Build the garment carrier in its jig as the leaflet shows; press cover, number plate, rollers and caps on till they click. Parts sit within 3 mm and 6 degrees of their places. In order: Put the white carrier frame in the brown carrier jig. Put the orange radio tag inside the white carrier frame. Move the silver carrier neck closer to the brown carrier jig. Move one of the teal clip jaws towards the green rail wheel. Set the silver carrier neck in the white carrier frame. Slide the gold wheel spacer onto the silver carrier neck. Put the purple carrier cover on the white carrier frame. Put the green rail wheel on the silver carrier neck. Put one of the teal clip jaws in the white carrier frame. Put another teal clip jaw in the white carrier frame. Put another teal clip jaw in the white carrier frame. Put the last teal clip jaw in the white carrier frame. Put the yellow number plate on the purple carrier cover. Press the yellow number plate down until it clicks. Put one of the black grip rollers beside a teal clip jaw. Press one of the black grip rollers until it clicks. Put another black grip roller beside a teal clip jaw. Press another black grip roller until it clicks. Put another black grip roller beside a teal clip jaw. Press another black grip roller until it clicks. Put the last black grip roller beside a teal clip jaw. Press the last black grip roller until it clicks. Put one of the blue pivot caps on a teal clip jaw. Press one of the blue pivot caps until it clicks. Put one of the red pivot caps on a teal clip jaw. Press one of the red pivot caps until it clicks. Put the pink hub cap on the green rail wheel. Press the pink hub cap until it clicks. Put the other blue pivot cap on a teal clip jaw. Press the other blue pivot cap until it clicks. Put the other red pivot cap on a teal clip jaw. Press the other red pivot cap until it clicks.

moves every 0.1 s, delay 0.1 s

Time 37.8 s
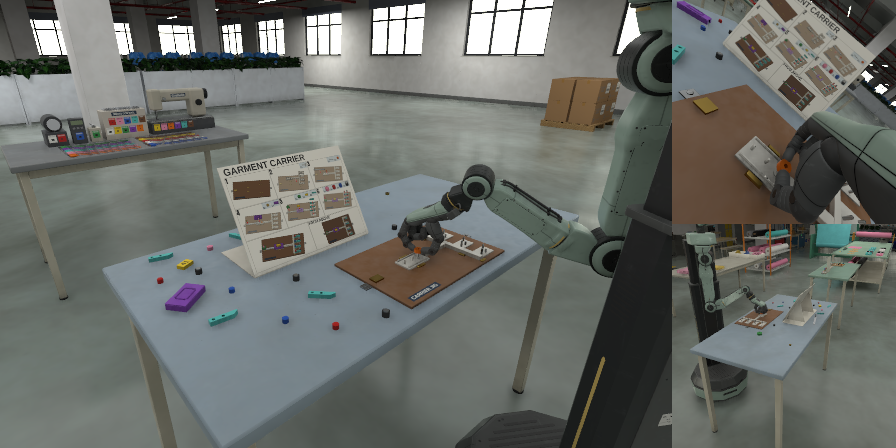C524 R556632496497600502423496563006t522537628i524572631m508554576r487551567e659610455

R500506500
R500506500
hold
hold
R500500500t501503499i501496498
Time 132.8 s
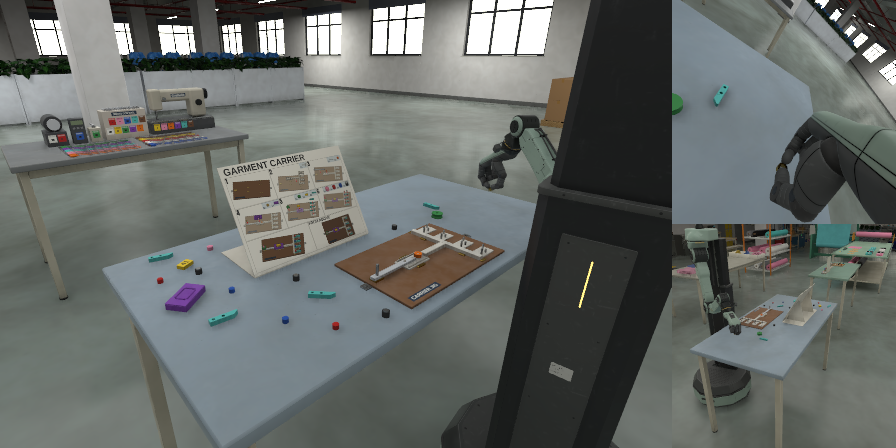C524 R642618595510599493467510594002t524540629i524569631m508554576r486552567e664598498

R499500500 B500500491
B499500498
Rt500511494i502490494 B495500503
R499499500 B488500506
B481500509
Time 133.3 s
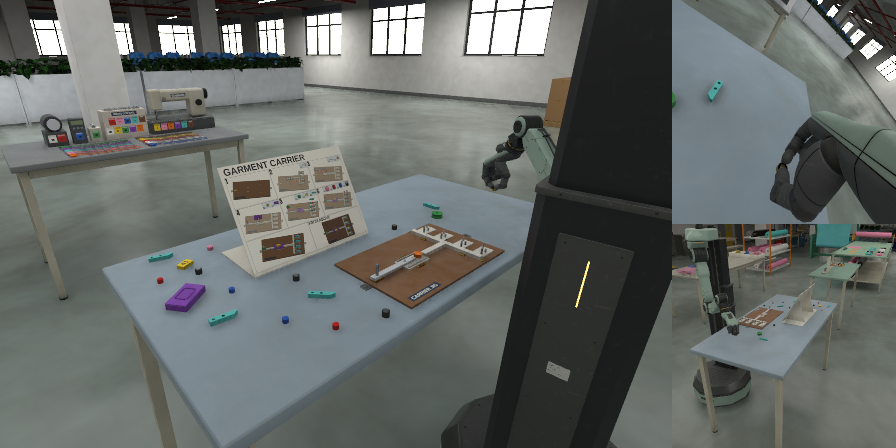C524 R644618595510599493469510595002t523540629i524569631m508554576r486552567e665598497

B474500512
B468500515
B463499518
B458499520
B453499520
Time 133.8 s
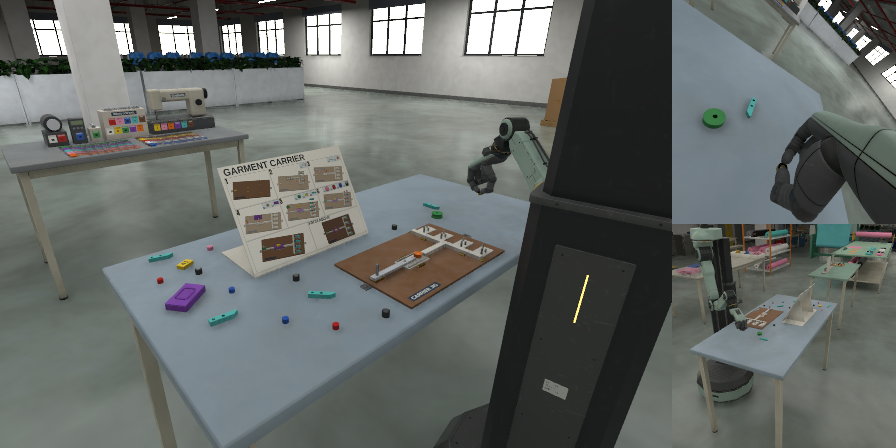C524 R625618581510599493464510593002t523540629i524569631m508554576r486552567e653598486

B448499522
B445499524
B442499526
B440498527
R500500499500499500500 B438498528
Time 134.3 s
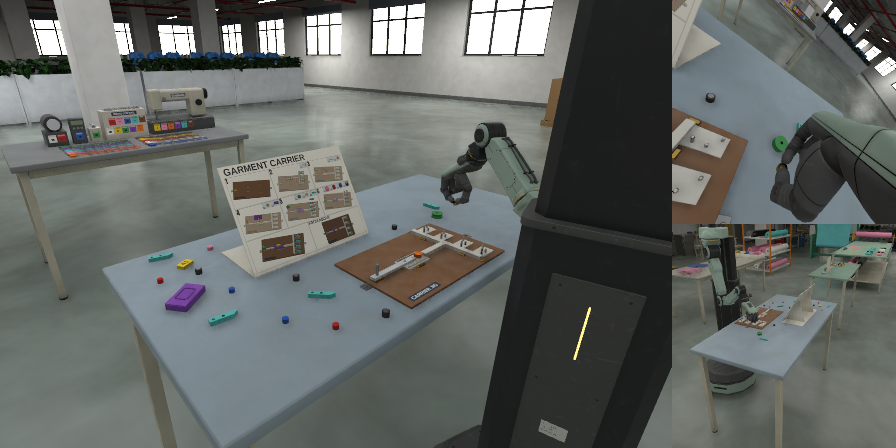C524 R594618554511599494455510589002t523540629i524569631m508554576r486552567e632598463

B437498526
B437498527
B438498527
B439498526
R500500501 B440499525
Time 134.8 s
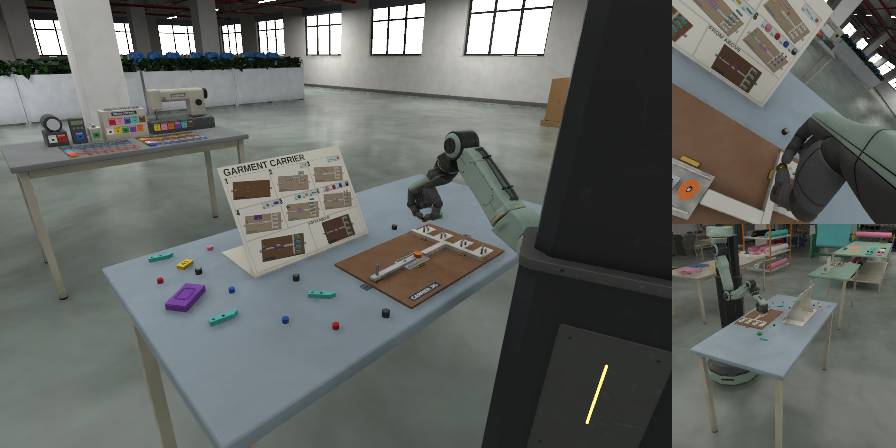C524 R562618519512599496445510583002t523540629i524569631m508554576r486552567e609598433

B443499524
B447499524
B451499523
B455499520
B460499518
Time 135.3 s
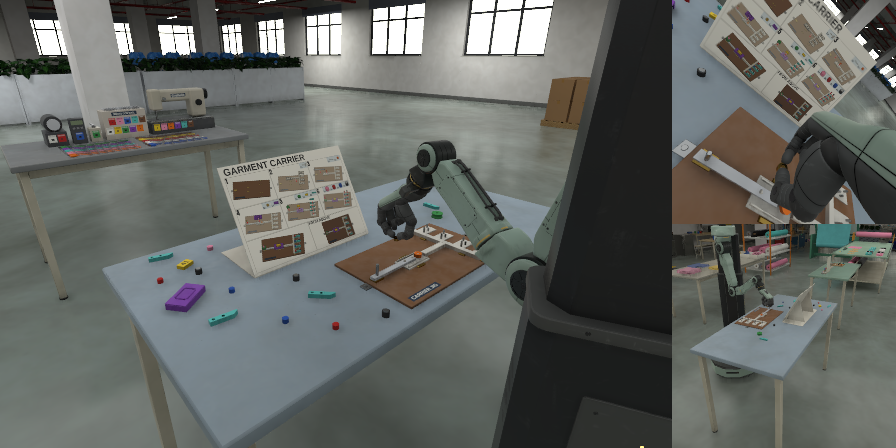C524 R538618487512599497438510578002t523540629i524569631m508554576r486552567e592598405

R501500500 B465499515
B471499512
B478499509
B485500506
B491500503
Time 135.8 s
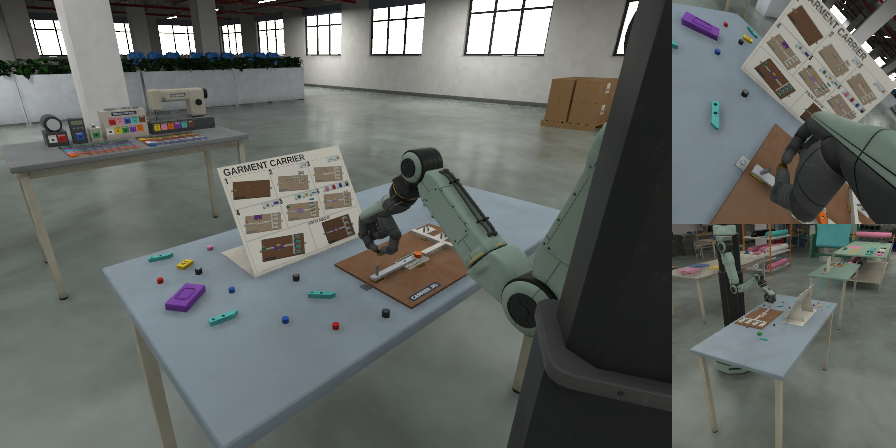C524 R526618468512599498434510574002t523540629i524569631m508554576r486552567e584598388

hold
R501500501
hold
hold
hold
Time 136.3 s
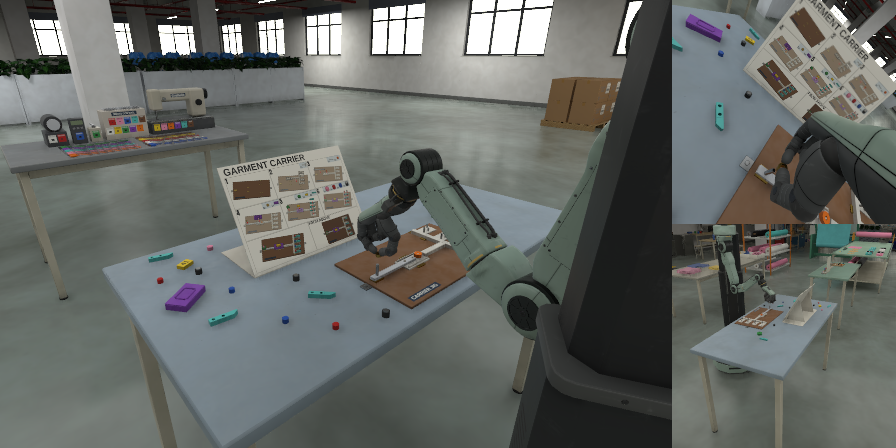C524 R525618467512599497434510574002t523540629i524569631m508554576r486552567e583598386

hold
hold
hold
R500502501499500502500
R500504501499500504500
R501505501498500505500
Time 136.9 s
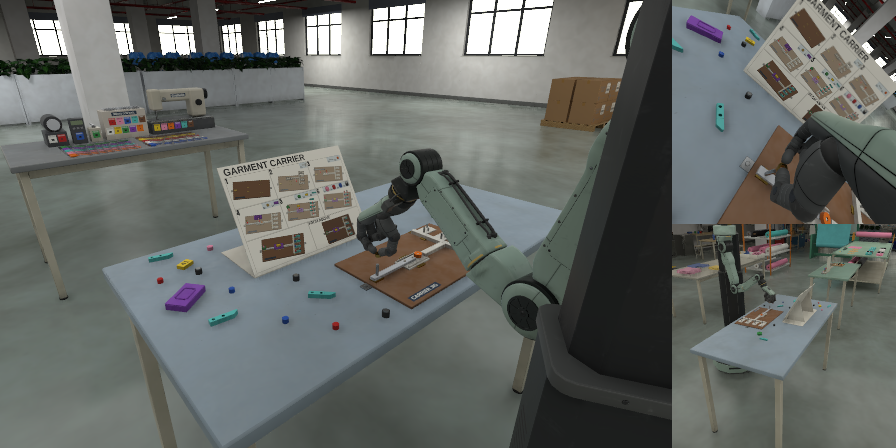C524 R525618467511599497434510574002t523540629i524569631m508554576r486552567e583598386

R501505501498500505500
R500505501499500505500
R500505501499500505500
R500505501498500505500
R501506501498500504500
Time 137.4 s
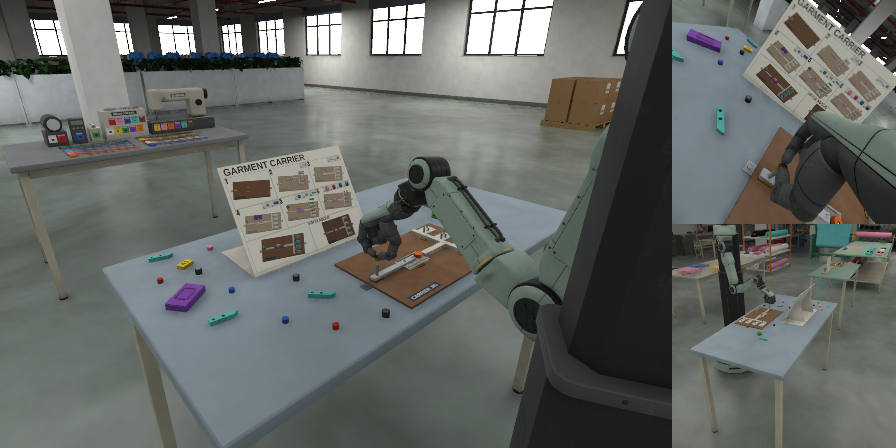C524 R524621468502600494433506574002t523540629i524569631m508554576r486552567e585598384

R501506502499500504500
R500505501499500505500
R500505500
R501506500
R500509500
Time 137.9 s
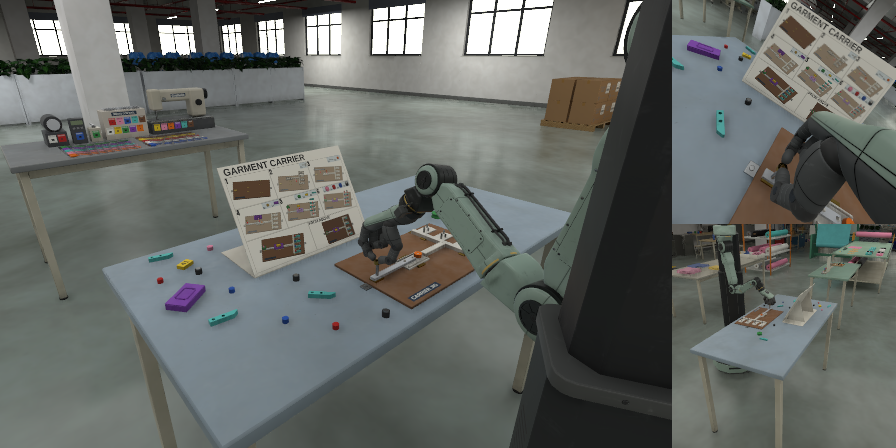C524 R524624468494599491432503574002t523540629i524569631m508554576r486552567e587599383

R500513500
R500515500
R500514500
R500510500
R500506500
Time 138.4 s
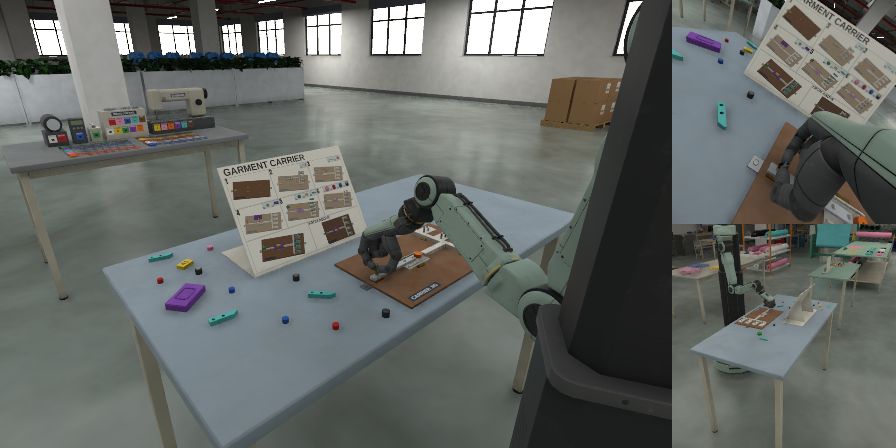C524 R524631468494599491432503574002t523540629i524569631m508554576r486552567e588599381

hold
hold
Rt500506497i501495497
R500500500t500500501i500499500
Rt500499500i500501500
hold
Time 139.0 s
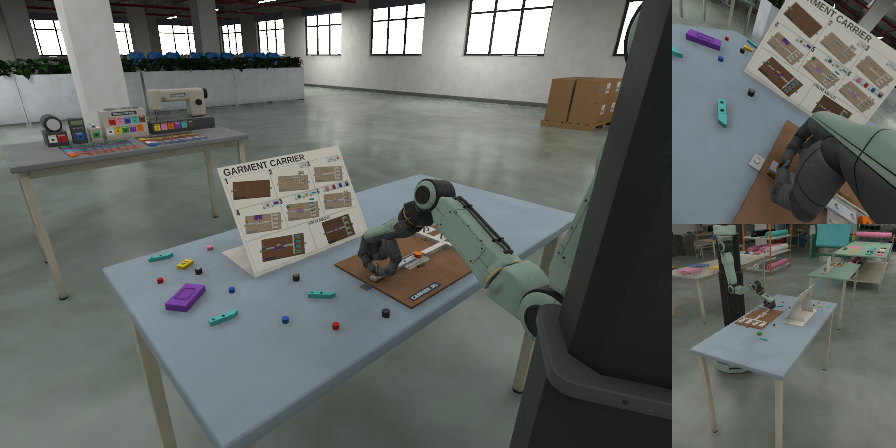C524 R524632468494599491432502574003t523540629i524569631m508554576r486552567e588599380

Rt500498499i500502500
Rt500498500i500504500m500499502r500499502
Rt500495500i499507500m500499506r500498506
R500498500t500494500i499508500m500500507
R500490500t499496500m500500507r500499506
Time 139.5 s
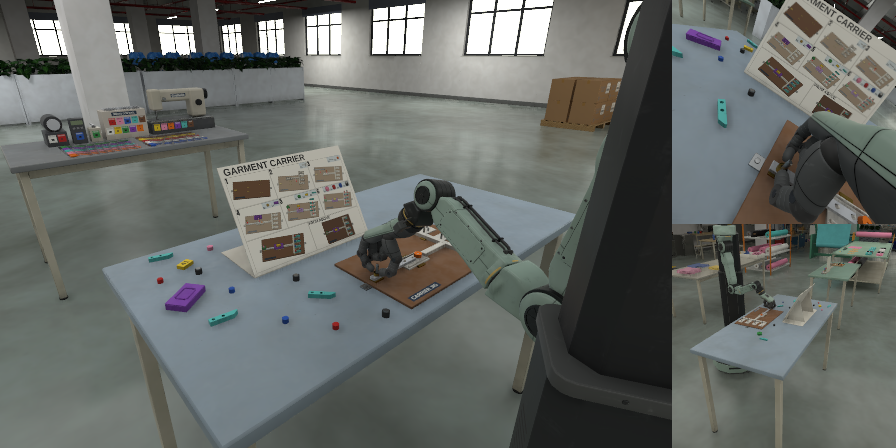C524 R524632468494599491432503574009t523536629i524575631m508553579r487550571e588599380

R500480500t499499500m500500507r500499506
R500469499502500498500m499499506r500499506
R499463499505500496500t500501500r500499504
R499472499506500496500m500499502r500499502
R499485499505500497500
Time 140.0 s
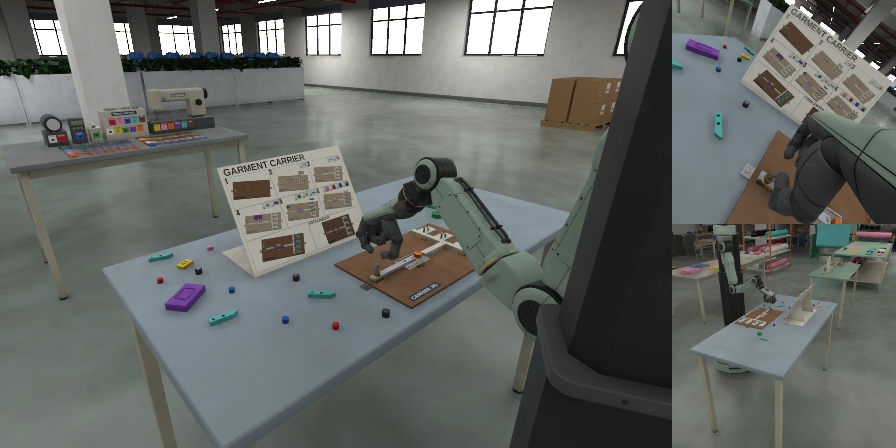C524 R524618468497600497433501574013t522534629i523579631m508553589r487549579e586599383

R500494499m500500501
R500499500500500499500
hold
R500500500
hold
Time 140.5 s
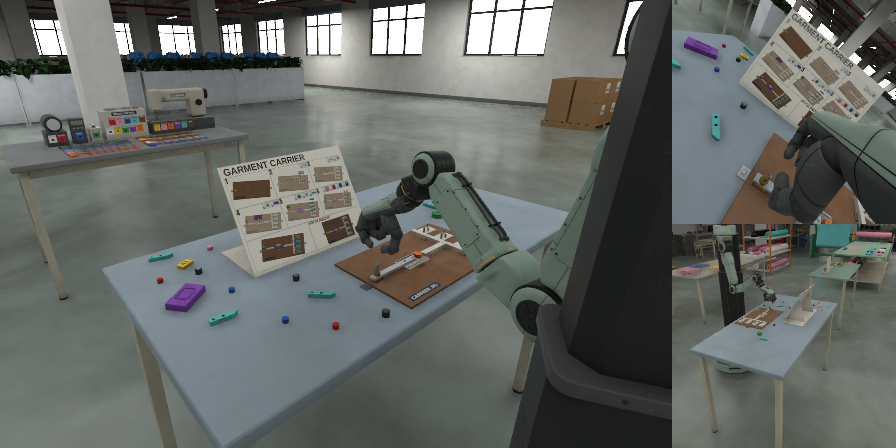C524 R524615468500600500433500574012t522534629i523579631m508553589r487548579e586599383

Rt500497505i499505506m500500505
Rt500485515i499518516m499503523
Rt499468520i502534519m498527549
Rt500465515i505538511m500564553
Rt499469505i507523503m501567535
Rt498484498i506512498m502542510
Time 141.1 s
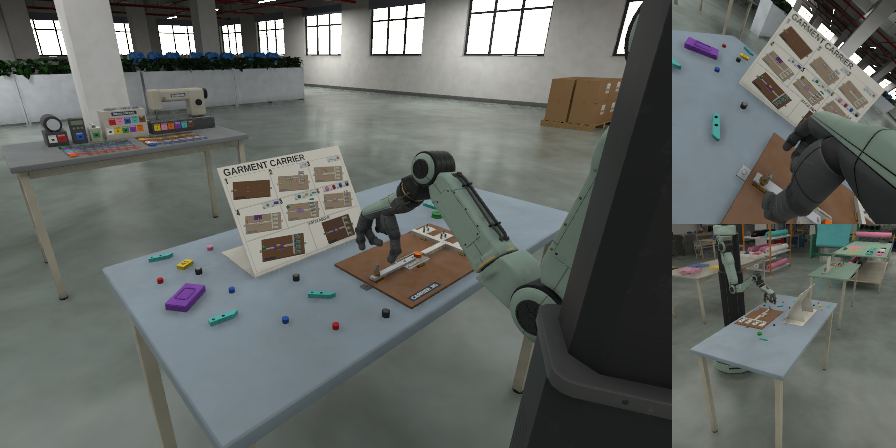C524 R524615468500600500433500574071t522505649i524614651m506577639r487548579e586599383

Rt498491498i504504499m501519500
hold
hold
hold
B500500501
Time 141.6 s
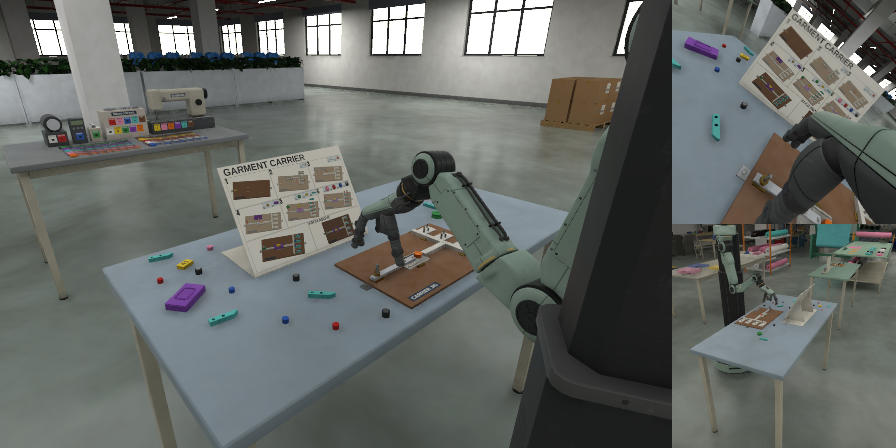C524 R524615468500600500433500574115t520487648i531625649m508625650r487548579e586599383

B501500505
B503500513
B504500521
B506500529
R499500500 B507500535
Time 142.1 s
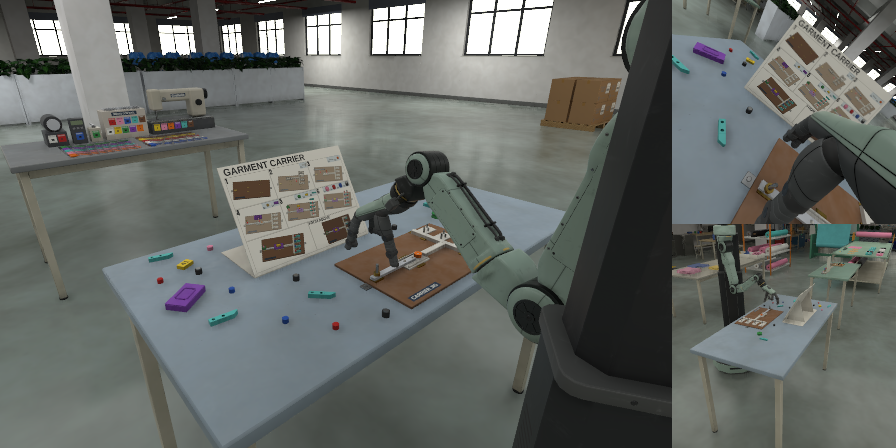C524 R519615466500600500429500571115t520487648i531625649m508625650r487548579e585599384

B508500542
B509500547
B511501552
B512501556
B512501560
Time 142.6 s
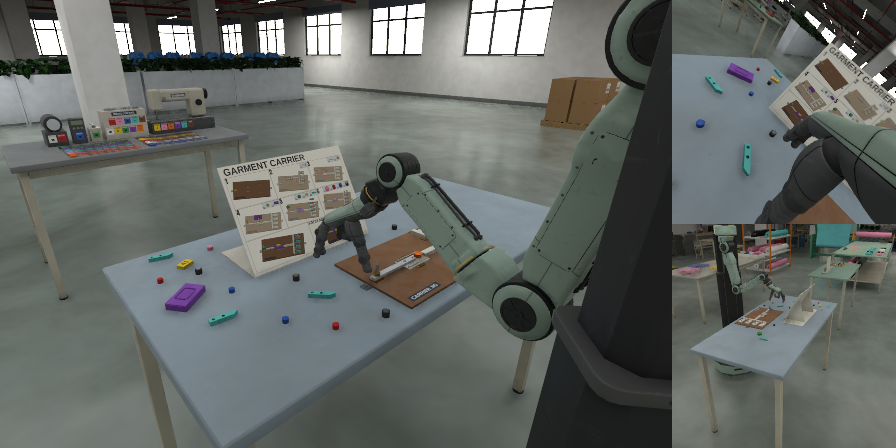C524 R500615457500600500418500557115t520487648i531625649m508625650r487548579e579599387

R500500499 B513501562
B513501565
B513501566
B513501566
R499500500 B514501564
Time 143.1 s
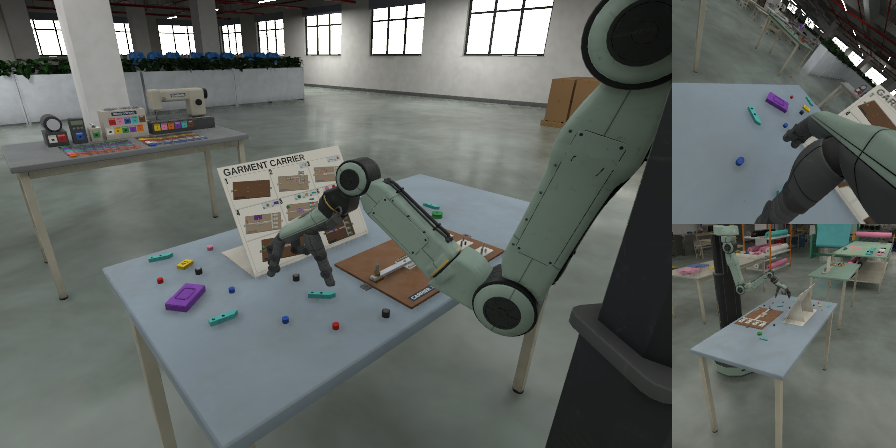C524 R477615438500600500406500535115t520487648i531625649m508625650r487548579e571599390

B513501563
B512501561
B512501558
R501500500 B511501554
B510501549
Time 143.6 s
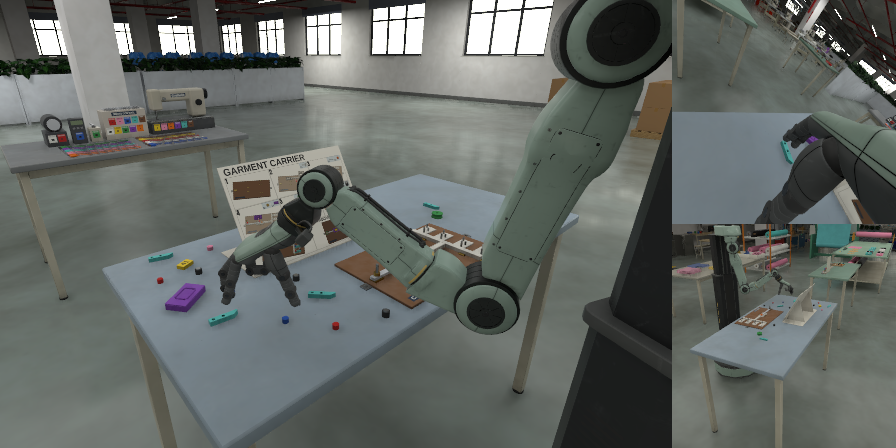C524 R459615415500600500401500512115t520487648i531625649m508625650r487548579e562599392

B509501543
B508500537
B506500530
B505500524
B503500517
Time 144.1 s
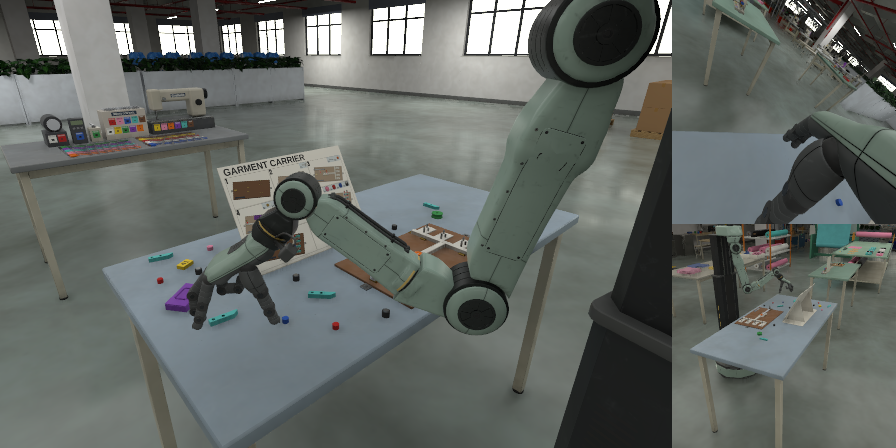C524 R452616400500600500400500497115t520487648i531625649m508625650r487548579e556599391

R500500501 B501500510
hold
R501499501
hold
R500500500
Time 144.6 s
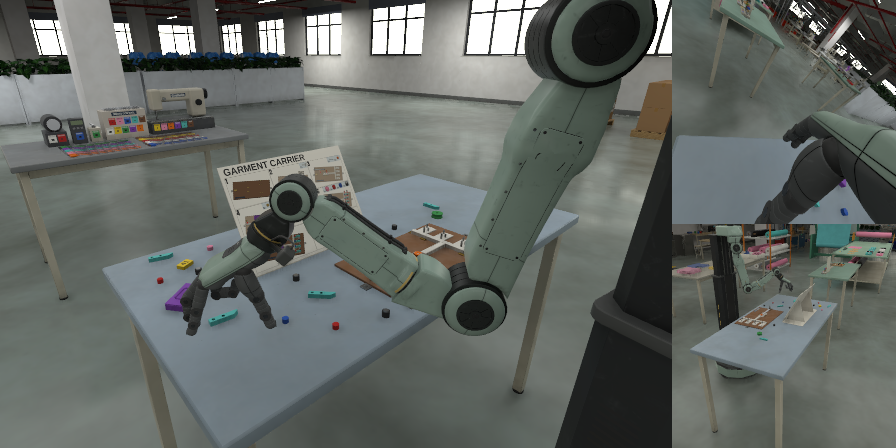C524 R451615397500600500400500495115t520487648i531625649m508625650r487548579e555599391

hold
hold
R492503510500501500500t500505501i500499500m500499500
R483506522500503500500t500509501i500495501m500495500
R473508535500505500500t500511501i500492501m500492500
R465509544500506500500t499511500i500490500m500490500
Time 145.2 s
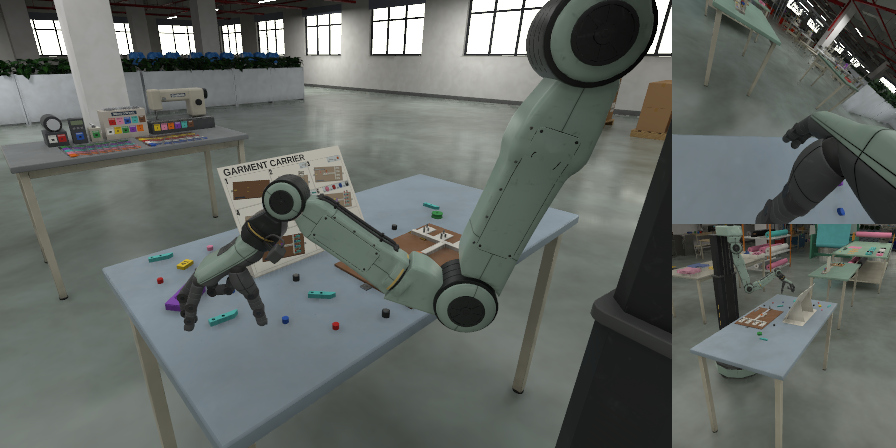C524 R446617404501600500400501498109t520494649i531622650m508622650r487548579e552598392

R462509548500507500500t499511500i500490500m500489500
R462509548501507501500t500511500i500490500m500489500
R462507548501507501500t500511500i500490500m500489500
R462504548501507501500t500506500i500489500m500489500
R462503548501507501500t500504500i500490500m501495500
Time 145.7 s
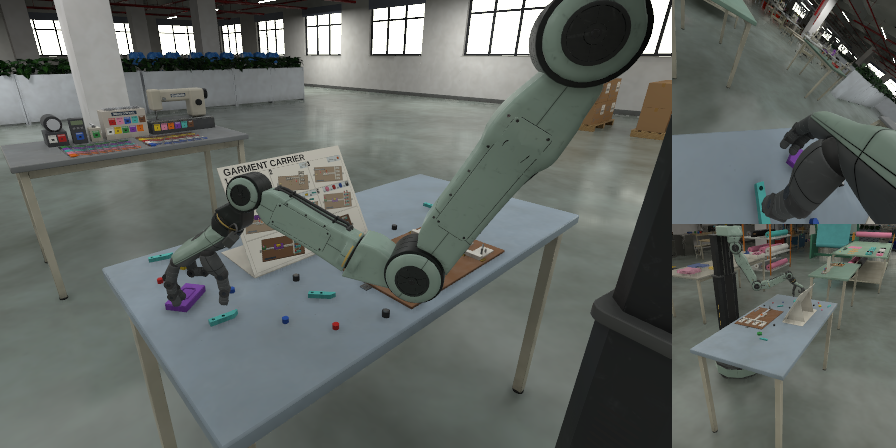C524 R425622430501600499401501510075t520511649i531605650m508605650r487548579e534590403

R463504546501506501500t500503500i500496500m501495500
R472507536501505502500i500497500m500496500
R482509523501504502500t500501500m500498500
R492506510t500506500i500495500m500496500r500500498
R498502502t500499500i500500499m500499500r500500501
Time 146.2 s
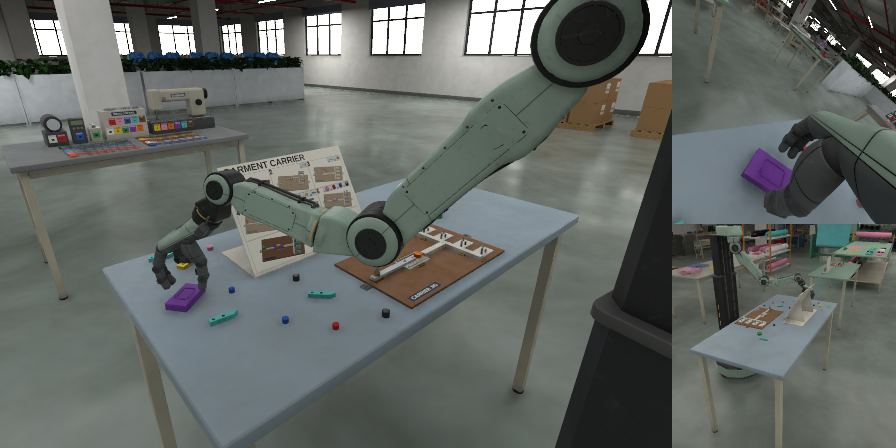C524 R410626449501600499402501519064t519514649i531597650m508598650r487548579e518579413

Rt500507499i500497499m500496499r500500499
Rt500498500i500502500m500501500r500500501
Rm500501500
R499504498r500500501
R499508496
